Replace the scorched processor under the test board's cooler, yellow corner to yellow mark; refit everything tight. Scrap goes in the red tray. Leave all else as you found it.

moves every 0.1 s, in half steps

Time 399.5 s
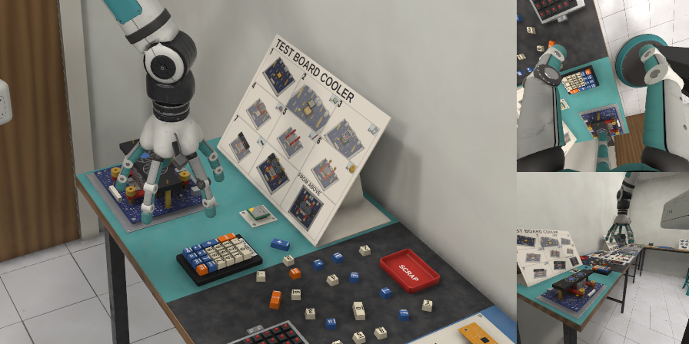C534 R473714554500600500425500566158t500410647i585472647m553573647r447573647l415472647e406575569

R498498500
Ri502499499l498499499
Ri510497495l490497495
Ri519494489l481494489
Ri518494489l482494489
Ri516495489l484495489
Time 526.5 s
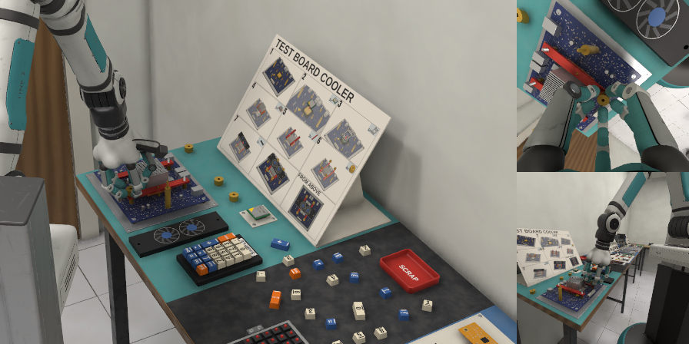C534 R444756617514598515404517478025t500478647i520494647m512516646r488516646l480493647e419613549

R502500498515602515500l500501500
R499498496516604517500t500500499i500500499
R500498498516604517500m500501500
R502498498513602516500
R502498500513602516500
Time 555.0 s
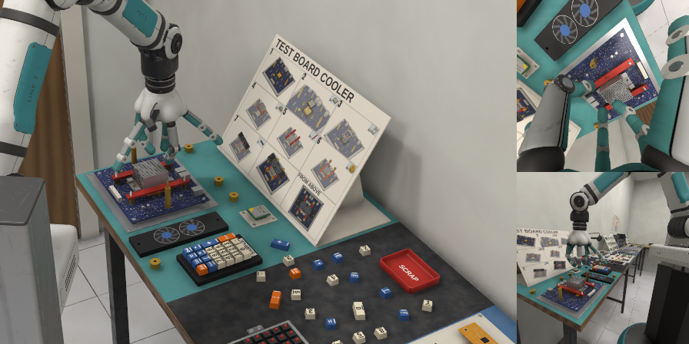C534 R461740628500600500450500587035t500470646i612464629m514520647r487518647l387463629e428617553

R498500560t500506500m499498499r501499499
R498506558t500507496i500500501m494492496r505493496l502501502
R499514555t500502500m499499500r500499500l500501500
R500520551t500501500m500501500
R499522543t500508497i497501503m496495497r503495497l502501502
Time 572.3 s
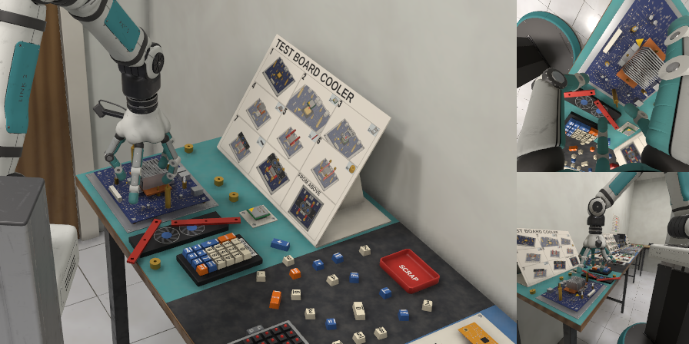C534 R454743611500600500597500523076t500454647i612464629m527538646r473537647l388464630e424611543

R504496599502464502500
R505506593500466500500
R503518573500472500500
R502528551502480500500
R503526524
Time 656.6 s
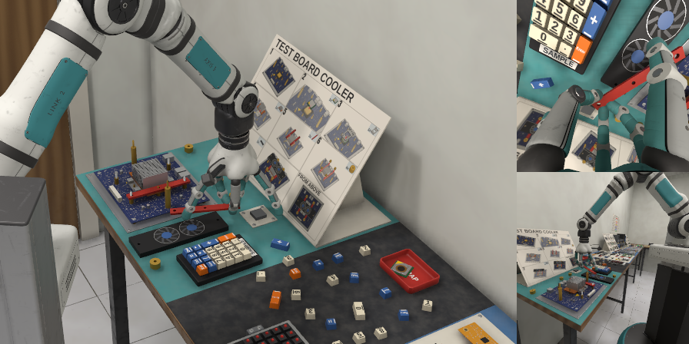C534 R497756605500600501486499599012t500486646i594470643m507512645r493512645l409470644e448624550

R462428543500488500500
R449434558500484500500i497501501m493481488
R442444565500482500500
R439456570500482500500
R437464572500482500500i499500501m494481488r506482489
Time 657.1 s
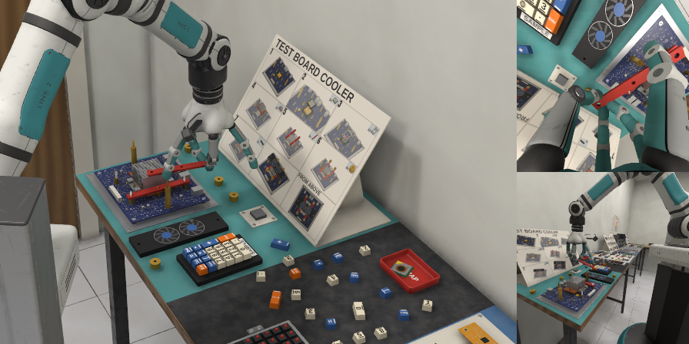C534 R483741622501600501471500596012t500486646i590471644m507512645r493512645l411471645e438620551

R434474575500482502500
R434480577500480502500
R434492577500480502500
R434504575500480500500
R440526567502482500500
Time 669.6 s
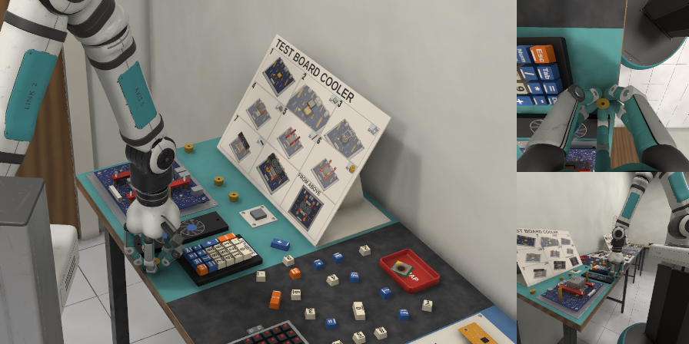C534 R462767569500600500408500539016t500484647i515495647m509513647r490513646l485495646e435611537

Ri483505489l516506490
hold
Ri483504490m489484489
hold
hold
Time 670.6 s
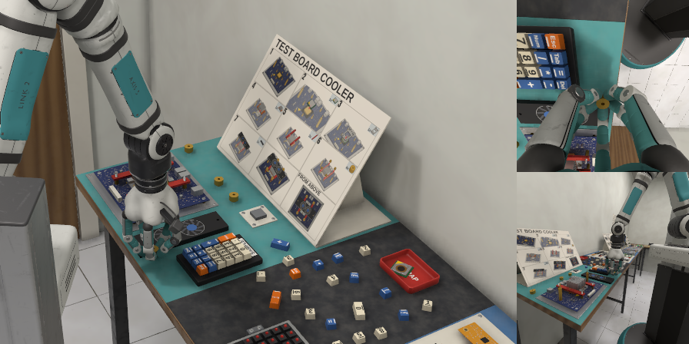C534 R461761572500600500407500537015t500485646i514495646m509512647r490513646l485495646e430609534

R473456575500472502500
R469462588500466502500
R466468593500464500500
R467476595500464500500
R467482595500464502500
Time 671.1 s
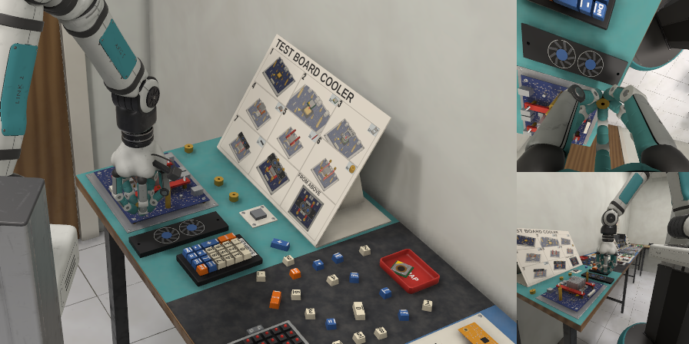C534 R452751596500600499400501505015t500485646i514495646m509512647r490513646l485495646e424609539

R466490593502464502500m488485489r512486490l516505490
R469500586502466500500
R475512566502474500500
R485522544502484502500
R494522520500492502500
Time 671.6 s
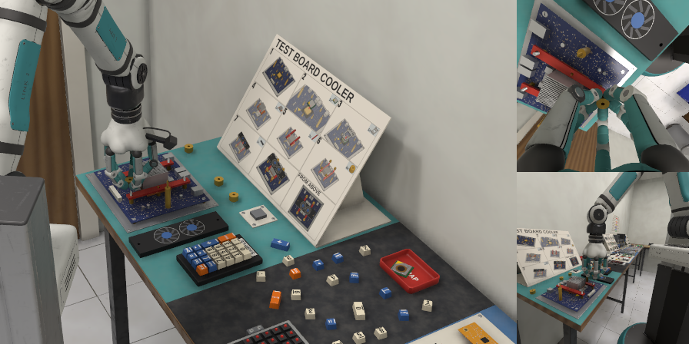C534 R445752616500600500402500479015t500485646i514495646m509512647r491513646l485495646e423615551

R499518504
R500508498502500500500
hold
R502498498
hold
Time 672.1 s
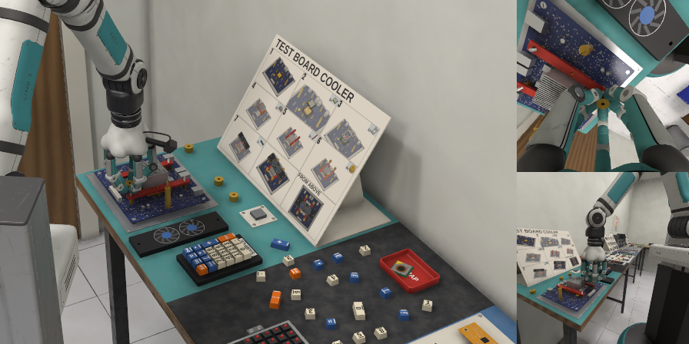C534 R445755617500600500402500478015t500485646i514495646m509512647r491513646l485495646e423616553

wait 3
R502498498
hold
hold
R502504498
R502508498
R502510498
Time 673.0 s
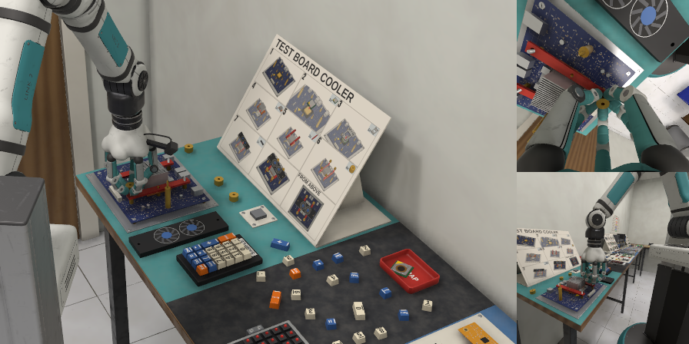C534 R445756617500600500402500478015t500485646i514495646m509512647r491513646l485495646e423616553

R502508498
R500508498
R500508498
hold
hold
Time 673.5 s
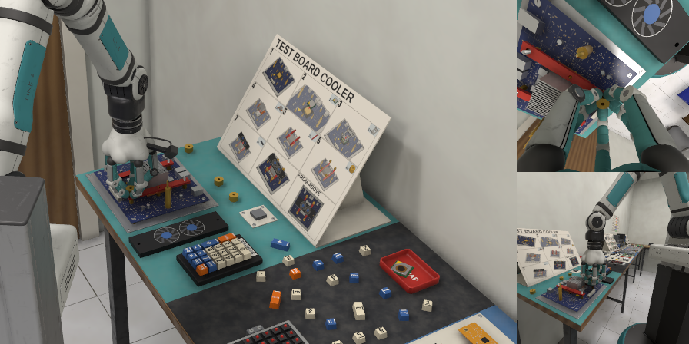C534 R445758617500600500402500478015t500485646i514495646m509512647r491513646l485495646e424617555

R499500496509500492500
R499500496517500484500
R497500495521500481500
R497500495521504483500
R499500496517524492500
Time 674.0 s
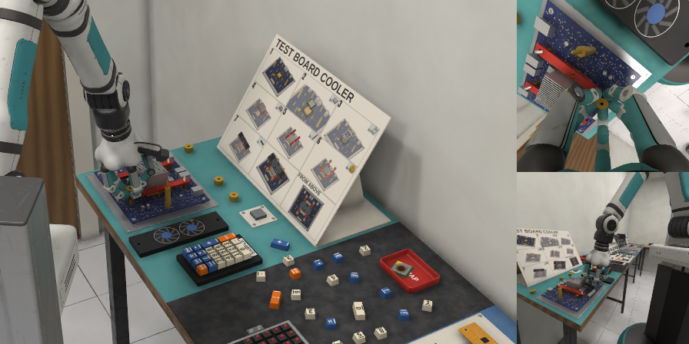C534 R445758617513598515403515482015t500484647i514495646m509512646r491513646l484495646e420614551

R500500498513548501500m488487490r512486489l517505489
R500500500512574510500
R502500500513594516500
R502500500516604517500i485507490m488489491l519504488
R502500500515606515500
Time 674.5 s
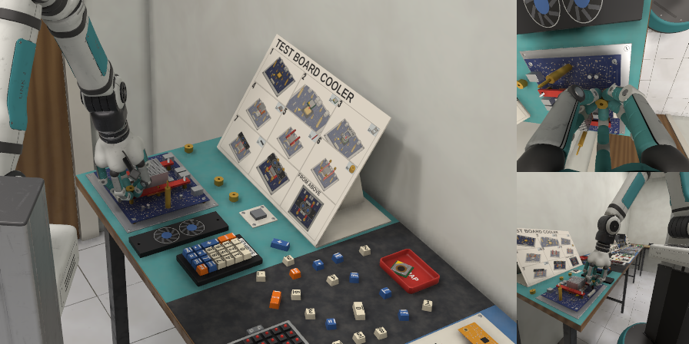C534 R444758617513598516412504548015t500484647i513494645m509511646r491514646l484496646e420614550

R502500500515606515500i486507491r510484489l520503488
R502500500516604517500
R502500500516604517500
R502500500516606517500
R502500500516606517500i487506492m487488490r511483488l520502488
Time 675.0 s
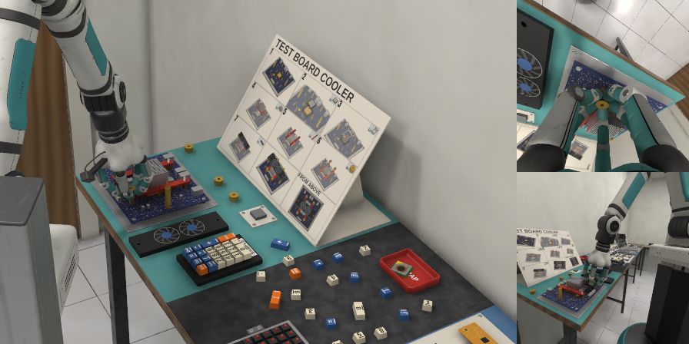C534 R444758617514598516500484599015t500485646i513495645m509512646r490514647l484496646e420614550

R504500499516604517500
R504500499515604515500
R502500500515606515500
R502500500516606517500t499512494m486486489r511481487l518502489
R504500499516604517500
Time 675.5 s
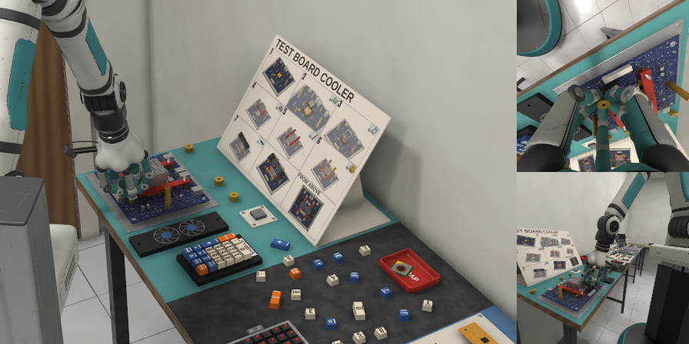C534 R444758617514598515577480561016t500486646i515497645m508514647r490514647l486494645e420614550

R504498499516604517500i484503491m488484488l516504490
R502498498515606515500r512483488l515506491
R502500498515606515500
R502500498517604515500
R502500498518604517500
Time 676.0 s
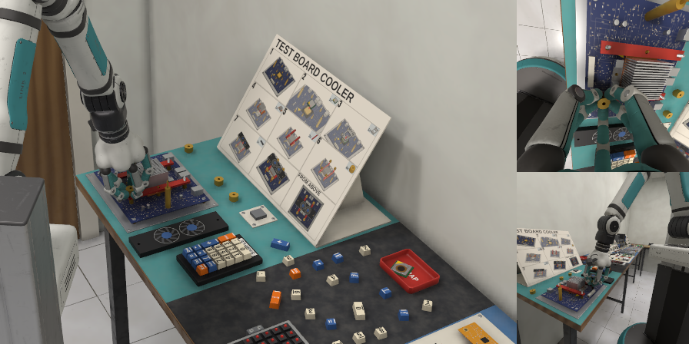C534 R444758617514598516592493460015t500485646i516496647m509513647r492513646l487494644e420614550

R502500498516606517500i482503489m488484488r510484488l514507492
R502500500516606517500
R502500500515602515500
R502498500513584512500i482505489r508484490l514507492
R500500500510564510500
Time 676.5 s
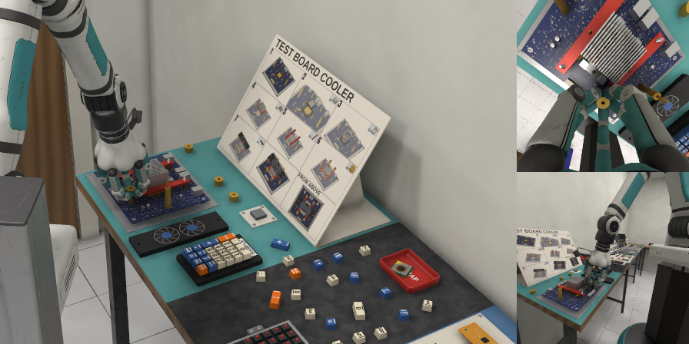C534 R445758617514598515529511405014t500484647i515495647m509512647r492512645l486494645e420614550

R500500500507536505500
hold
Rt500514491m488486489r507485491
R502498500500500500500
hold
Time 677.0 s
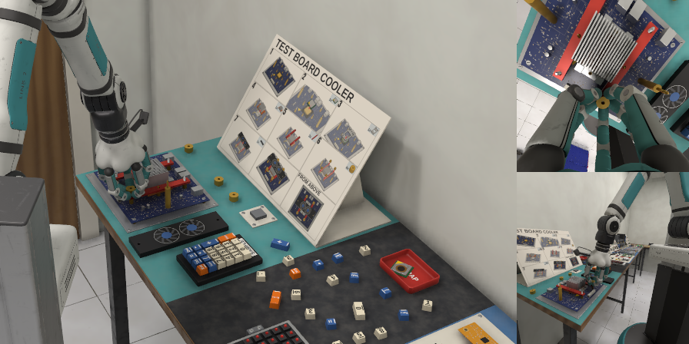C534 R445758617514598515518513402014t500484647i515495647m509512646r492512645l486494645e420614550

hold
Rt500511494i486504491m491489492r505489494l511505494
R500496500t500504498i495501497m497496497r502496498l504502498
R500494500t500499500i501500500m500501500r500501500l499500500
R502492500502496500500
R502490498499476496500t500499500m500500499r500500499
R502492498494452493500i500500499m500500499r500499499l500500499
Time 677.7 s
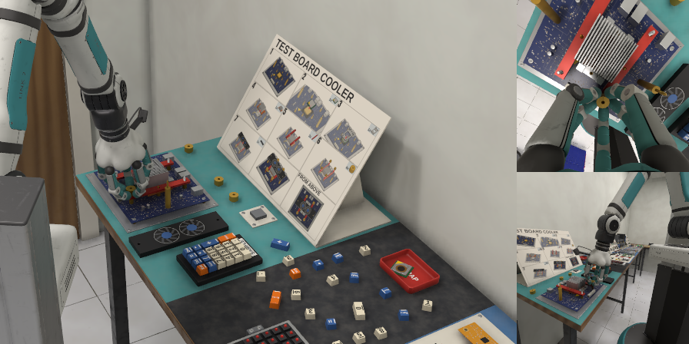C534 R445758617514598516521513403019t500482647i517494647m510514647r491515646l484494646e420613549

R500494498489424488500t500497499i503499499m502501499r499501499l498499499
R500496498487404484500t500497500i504498500m502502500r498502500l497499500
R502498498486396482500t500497500m502502500l497499500
R502500498484394483500i501499500m501501500l499500500
R502500498484394483500m501502500l500500501
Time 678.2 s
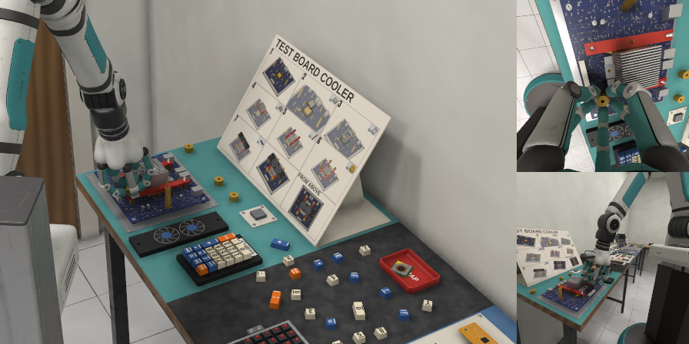C534 R445757617514598516589494455025t500479647i520493647m512516646r489516646l481493645e420613549

R500498498485394485500r499500501l499501501
R500498498485394485500m500501500r499501501
R502498498486394482500
R502500498486394482500
R502498498484394483500
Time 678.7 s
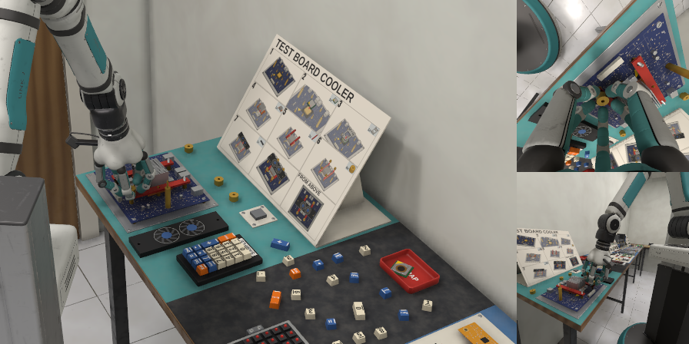C534 R445757617514598516585480549026t500479647i520493646m513517646r488517646l480494646e420613549

R500498498484394483500
R500498498485394485500
R502498498485394485500
R502498500486394482500r499500500
R500500500486394482500
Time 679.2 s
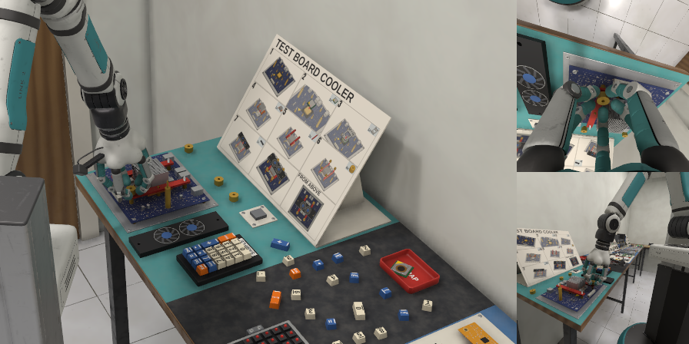C534 R445757617514598516503484599027t500479647i520493646m513517646r488517646l480494646e420613549

R500500498484394483500
R502498498484396483500
R502498498486394482500
R500498498487394484500
R500498498484394483500
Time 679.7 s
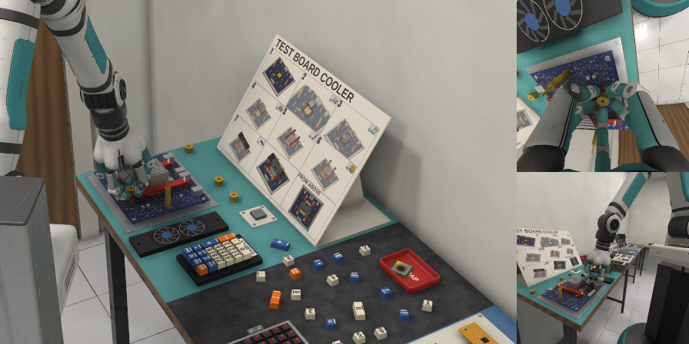C534 R445757617514598516424500565027t500479647i520493646m513517646r487517646l480494646e420613549

R502498498484394483500
R502498498484394483500
R502498498486394482500
R500498498486394482500
R500500498485394485500
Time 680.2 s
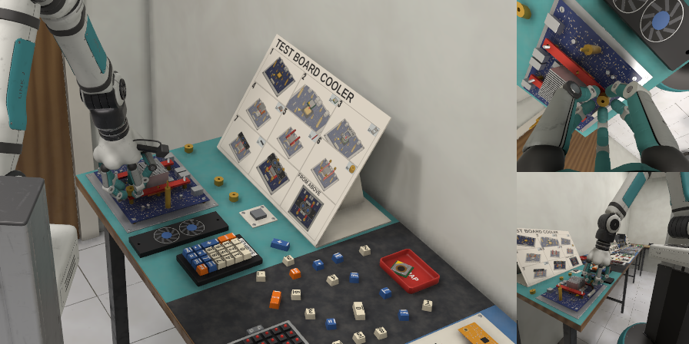C534 R445757617514598516405518473027t500479647i520493646m513517646r487517646l480494646e419613549

R502500500485398485500
R502502500489414486500
R500502498492436489500
R499502496495464495500
R502500498
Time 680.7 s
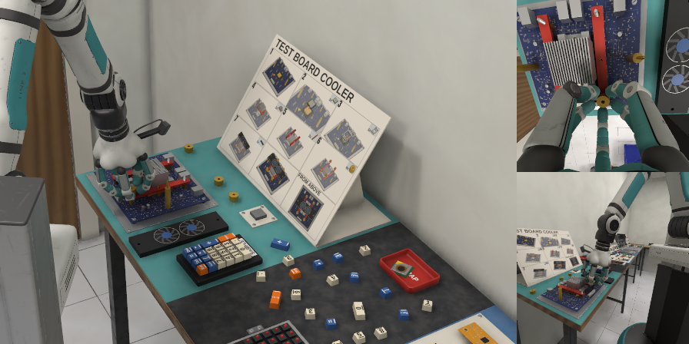C534 R444757617514598516453520414027t500479647i520493646m513517646r487517646l480494646e420614550

hold
hold
R500500498t500502499i499501500m499499500r501499500l501500500
R500502498t500506499i496502500m497496500r503496500l504501500
Rt500505500
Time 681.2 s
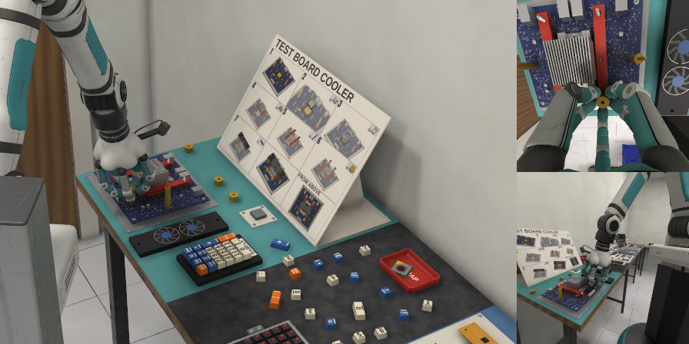C534 R445758617514598516455520413022t500482646i518494647m511515647r489515647l482494646e420614550

R502500498t500504500i496502500m497496500r503496500l504501500
R502500498500502500500t500498500i495502500m497496500r503496500l504501500
R502500498502506500500i497501500m500500499r501500500l502501500
R502500498505524503500t500506497i494502496m496494496r505494496l506502496
R502500498508546509500t500512495i487504492m492489492r509489492l512504492
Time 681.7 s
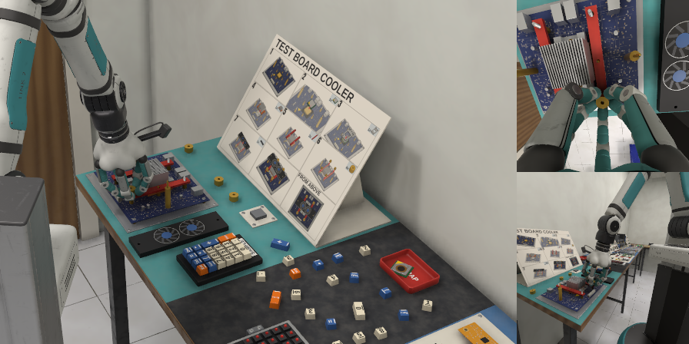C534 R445758617514598516444521420017t500483646i515494647m510513646r490513647l484495646e420614550

R502500500511574512500t500515493i483506488m488485489r511484488l517505489
R500498498513594516500
R500498498514604518500i485506490l517504490
R500498498516606517500t500512493m488487490
R500498500515606515500i486506491
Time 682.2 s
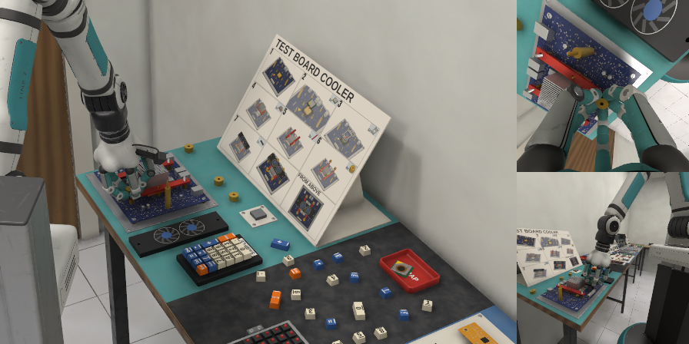C534 R445758617514598516402516486015t500484646i514495645m510511646r491513646l484496646e420614550

R500498500515606515500
R500498500516606517500i487507492m488488490r511485489l519503489
R502498500516606517500
R502498500516606517500
R502498500518606517500
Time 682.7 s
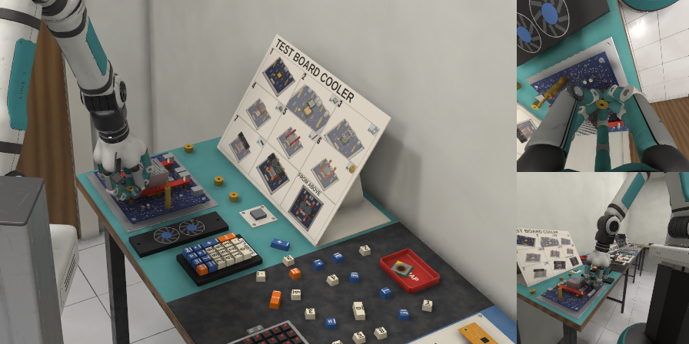C534 R445758617514598515433498574015t500485645i513495645m510512646r490513647l484496646e420614550

R502498500518606517500i488506493m487487490r512483488
R502498500518606517500
R502498500516606517500
R502498500516606517500t500510495m486486488r512482486
R502498500518606517500
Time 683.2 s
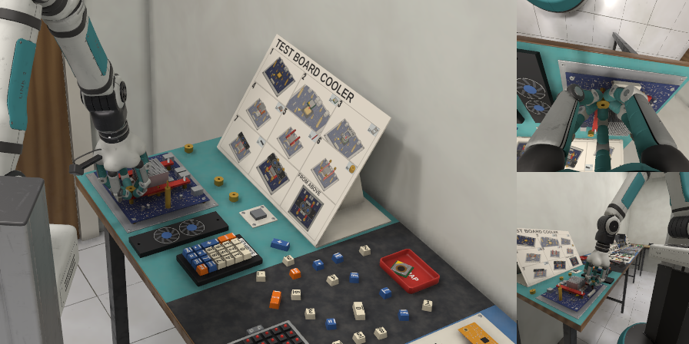C534 R444758617513598515534481592015t500486645i514496645m510513647r490514647l485497646e420614550

R502498500518608517500
R502498500516608517500
R502498500515606515500i488505493m485486487l517501490
R504498499517606515500r512483487
R504498497517606515500
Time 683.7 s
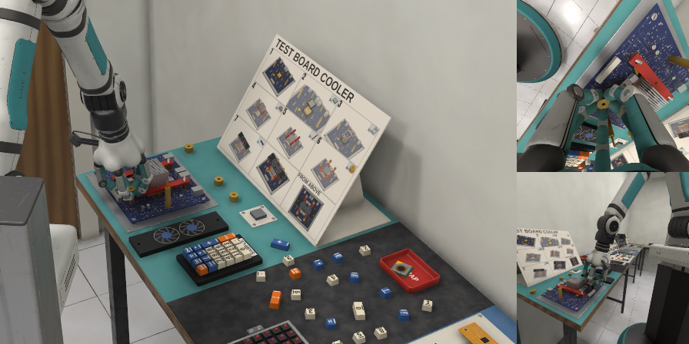C534 R444758617514598515597483519015t500485645i515496646m510513647r490513647l485496645e420614550

R502498498518606517500
R502498498516606517500
R502498498516606517500i486505492m485486488r513485488l515503492
R502498498515606515500
R502498500515606515500i484504491m486485487r513487489l513506492
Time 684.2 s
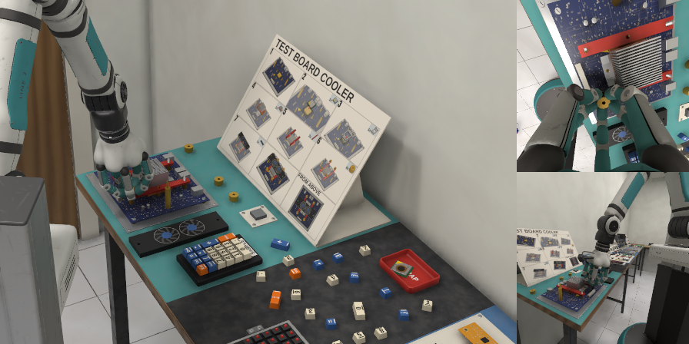C534 R444758617513598515570501429015t500484646i516496647m509513646r490511646l486494645e420614550

R502498500515602515500
R502498498515586513500
R502498498510566510500
R502498500505536505500r513488490
R502498500502512502500
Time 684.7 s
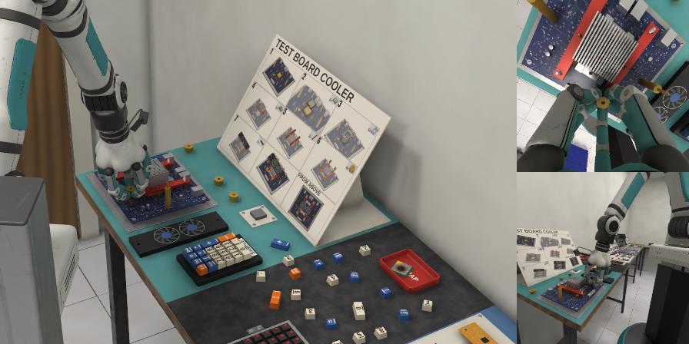C534 R444758617513598515518513403015t500484646i516495647m509512646r491511645l486495645e420614550

R502498500502502500500
hold
Rt500513493i484505490r513489490l513506493
Rt500510495i488504493m489490492r510491493l510505495
Rt500503498i496501498m496496497r504497498l503502498
R502496498t500499500i501500500m501500500r500499500l500500499
R502494498r500500499
R502492500500494498500t500499500i501500500m500501500r500500499l500500499
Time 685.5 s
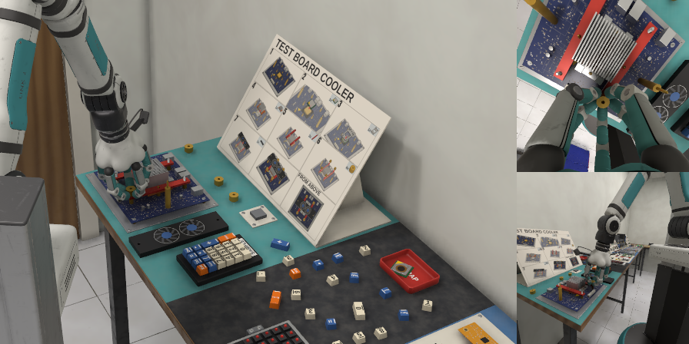C534 R445758617513598516518513402018t500482647i517495647m511513646r490512646l484495645e420614550

R502490500497476495500r500501499l500500499
R502490498494452491500t500497499i503499499m501502499r499502499l498499499
R500494498489424488500m502502499l498499500
R500498498487404486500t500498500i502499500m501502500l498499500
R502500498485396485500i502499501r500501501
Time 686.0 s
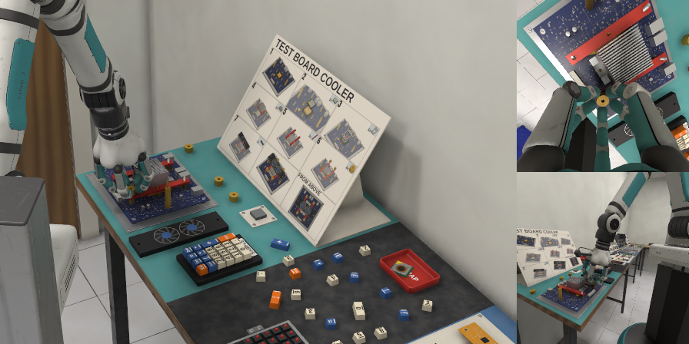C534 R444757617514598516565503424024t500479646i520494646m512515646r488515645l482493645e419613549

R502500498484394483500i501499500r500501501l499500501
R500498498486394482500t500499500m500501500r500502501l499500501
R500498498487394484500l499500501
R502498498484394483500r499501501l499500501
R502498498484394483500
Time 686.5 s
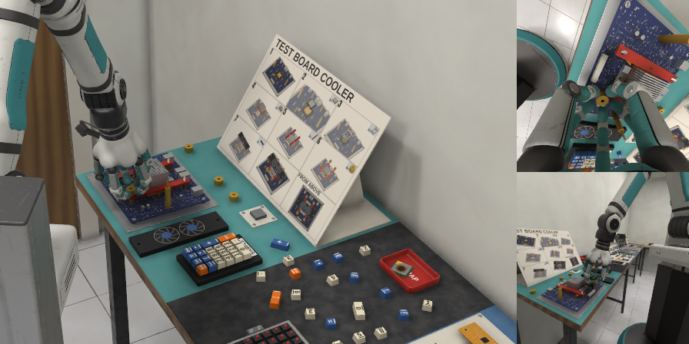C534 R445757617514598516598484512026t500478646i521493646m512517646r488517646l480493646e420613549

R500498498484394483500
R502498498485394485500
R502500498485394485500
R502500498486394482500
R500498498486394482500
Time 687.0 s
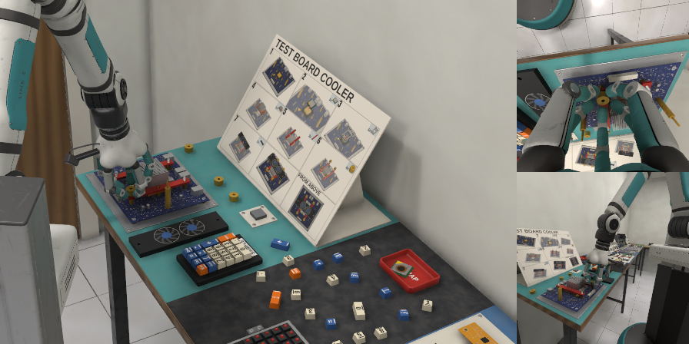C534 R445757617514598516541480589027t500478646i521493646m512517646r487517647l480493646e420613549

R500498498484394483500
R502498500484394483500
R502498500486394482500
R500498498487394484500
R500498498484394483500
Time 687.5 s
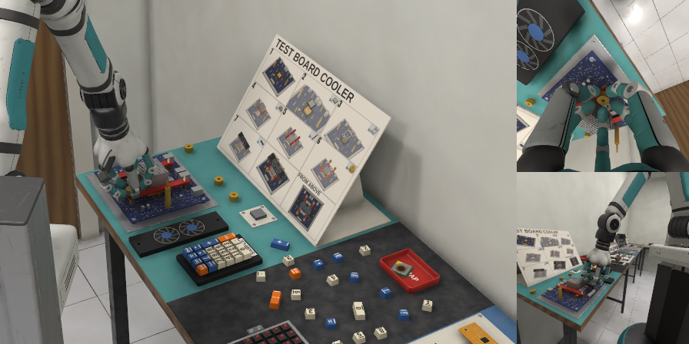C534 R445757617514598516447494584027t500478646i521493646m512517646r487517647l480493646e420613549

R502498498484394483500
R502500498484394483500
R502500498486394482500
R500498498486394482500
R500498498484394483500
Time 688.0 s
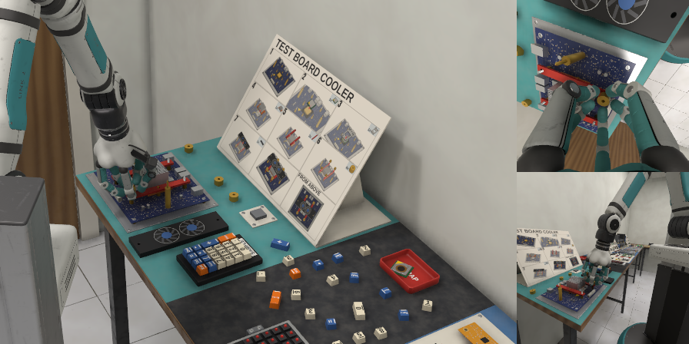C534 R445757617514598516401514502027t500478646i521493646m512517646r487517647l480493646e419613549

R500498498484394483500
R502498498485396485500
R502498498487398484500
R502502498489414486500
R500504498492434489500
